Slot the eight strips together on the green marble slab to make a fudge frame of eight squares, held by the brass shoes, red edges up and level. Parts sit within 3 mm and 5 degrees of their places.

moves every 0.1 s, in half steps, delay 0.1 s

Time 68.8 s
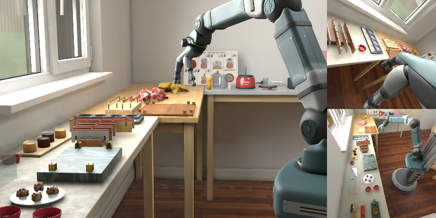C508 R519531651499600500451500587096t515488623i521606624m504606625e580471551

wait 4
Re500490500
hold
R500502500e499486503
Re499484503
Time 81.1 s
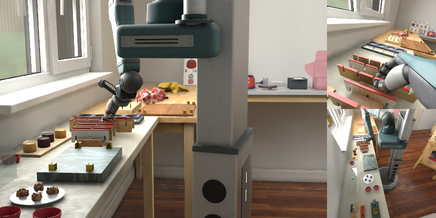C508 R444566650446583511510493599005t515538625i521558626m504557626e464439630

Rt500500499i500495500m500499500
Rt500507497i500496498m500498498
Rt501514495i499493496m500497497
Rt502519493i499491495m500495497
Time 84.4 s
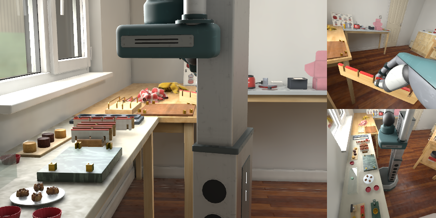C508 R534543655475583549583492556001t515540624i521555625m504556625e532416626

B499500515
B499500523
B499500531
B499500538
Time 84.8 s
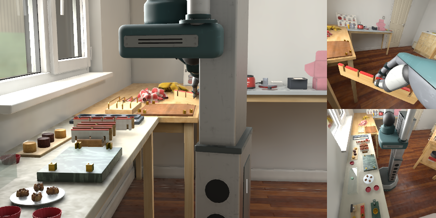C508 R529543656472583548580492560001t515540624i521555625m504556625e529416627

R498500501 B499500544
B499500551
B499500557
B499500562
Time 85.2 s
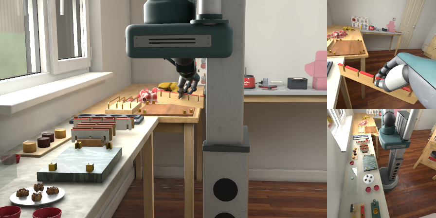C508 R515543656465583543570492571001t515540624i521555625m504556625e520416628

B498500567
Rt501514495i499489496 B498500572
R499498498 B498500575
B498500578
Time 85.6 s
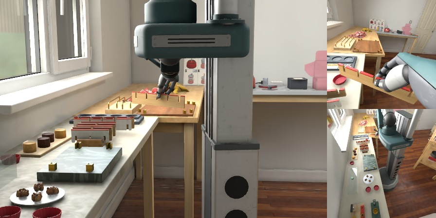C508 R493543653457583535554492584001t515540624i521555625m504556625e505416626

B498500579
B498500581
B498500582
R498500501 B498500582
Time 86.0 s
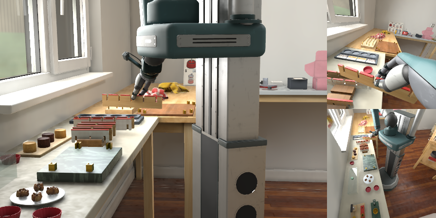C508 R470542643450583523531492595001t515539624i521555625m504556625e488416620

B498500581
B498500579
B498500577
B498500574
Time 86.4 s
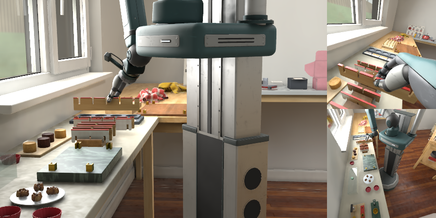C508 R450542629446583510507493599001t515539624i521555625m504556625e473416611

B498500570
B499500566
B499500560
R500500500 B499500555
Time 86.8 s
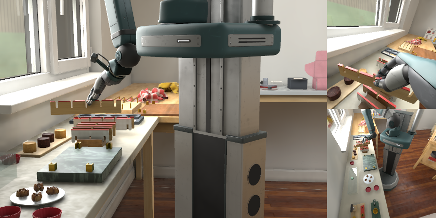C508 R436542612445583498486493599001t515539624i521555625m504556625e462416599

B498500548
B499500542
B499500535
B499500528
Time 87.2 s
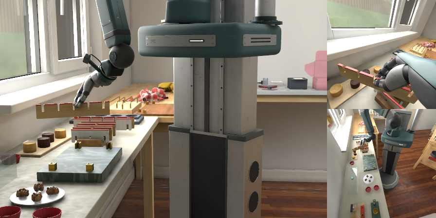C508 R429543600445583491472492596001t515539624i521555625m504556625e456416590

R500500500 B499500520
B500500512
B499500505
R500500500 B494500502
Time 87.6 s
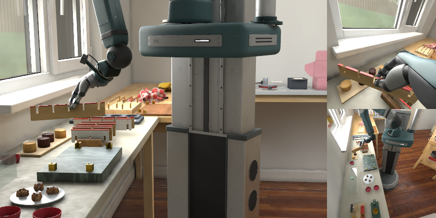C508 R426543595446583488467492594001t515539624i521555625m504556625e454416586

B485500503
B473500507
B462499510
B453499513
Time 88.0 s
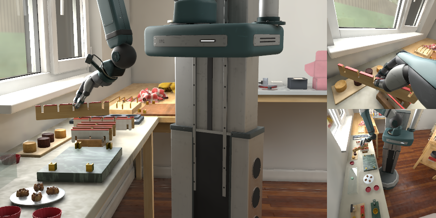C508 R430543601446583487466492594001t515539624i521555625m504556625e457416590

B446499513
B441499514
B437499516
B435499517
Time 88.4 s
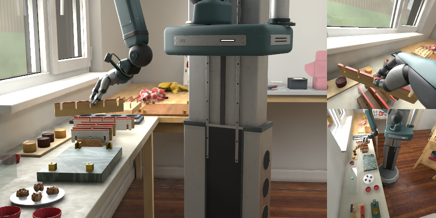C508 R442543617447583485462492592001t515539624i521555625m504556625e468416607

B435499517
B437499516
B441499515
B447499513
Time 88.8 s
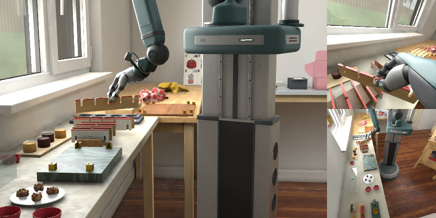C508 R454543637448583482457492590001t515539624i521555625m504556625e481416628

B455499511
B464499508
B475500505
B486500502
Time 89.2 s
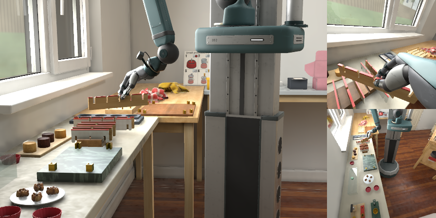C508 R462543650448583480454492588001t515539624i521555625m504556625e489416643

hold
hold
hold
hold
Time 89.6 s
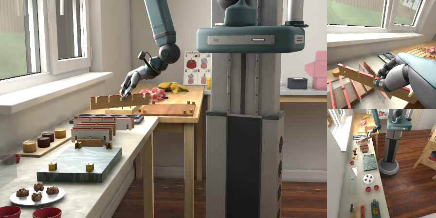C508 R462543651448583480454492588001t515539624i521555625m504556625e491416646

hold
hold
hold
R487500469500490500500
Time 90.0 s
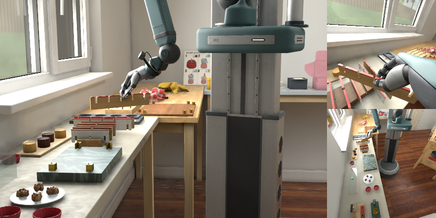C508 R462543652448583480454492588001t515539624i521555625m504556625e491416646

R473500437500480500500
R468500416500476500500
R468500405500472500500
R470500400500470500500
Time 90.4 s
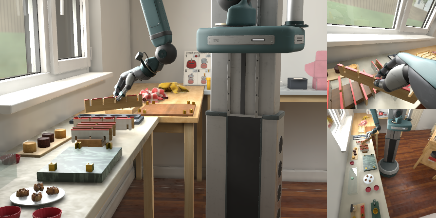C508 R457543637452583473441492581001t515539624i521555625m504556625e487416638

R473498396500470500500
R479498394500470500500
R482500392498470501500
R487500393498470501500
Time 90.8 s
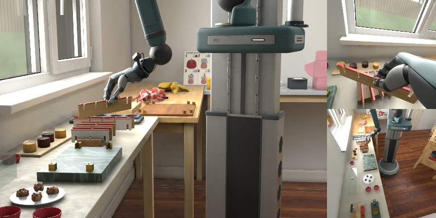C508 R452543615459584463425492565001t515539624i521555625m504556625e483416622

R491500391500470500500
R493500392500470500500
R495500391499472498500
R495500391497472499500
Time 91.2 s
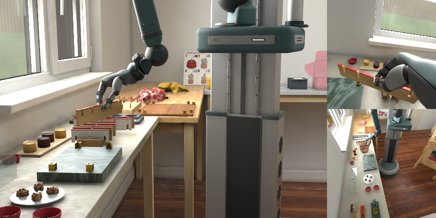C508 R451543592469584455412492547001t515539624i521555625m504556625e482416605

R498500392498472501500
R504502392500472500500
R507506395500474500500
R513524403500476500500
